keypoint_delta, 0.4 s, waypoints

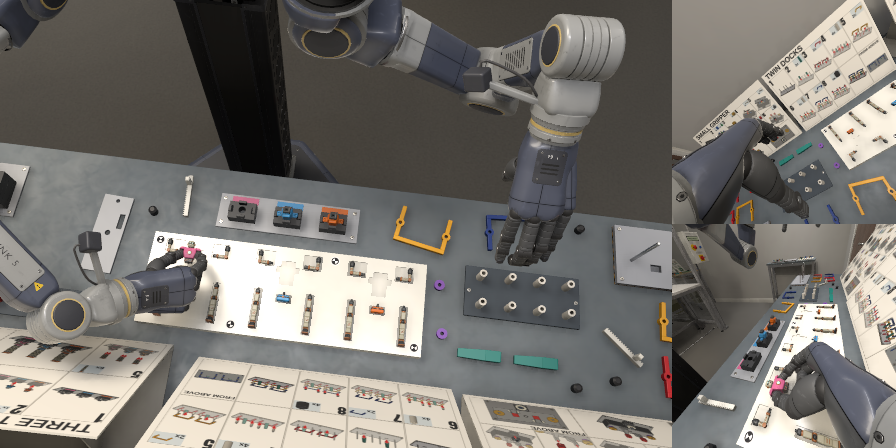R -222 943 298, 9 74 67, 99 0 -14, 7, tips 16 32 124, 17 62 125, 7 45 63, -10 41 57, -22 41 51. L 245 725 290, 0 100 0, 12 0 99, 96, tips 15 12 123, 21 -106 124, 4 -106 125, -13 -107 122, -28 -104 102. Base. Camera 1006, 2 93 36, 100 -2 0

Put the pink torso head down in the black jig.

R500499500506499499493499500t502516495i502485495m500500500r499501500l500500500 L500500500500500500500500500 B500500500
